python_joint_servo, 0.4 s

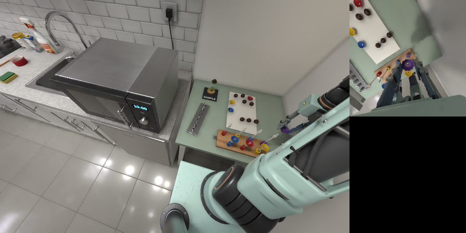R joints 29 21 -10 111 5 48 -23, 385 -269 209, 0 0 -100, -31 -95 0, 38. Torso joints 450. Camera -14 155 722, 51 15 -85, 29 -96 0
arm.servo_j([0.508, 0.373, -0.166, 1.936, 0.079, 0.833, -0.405])
arm.gripper.move(0.038)
torso.move(0.450)

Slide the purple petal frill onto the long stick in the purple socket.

arm.servo_j([0.513, 0.387, -0.164, 1.985, 0.085, 0.772, -0.416])
arm.gripper.move(0.036)
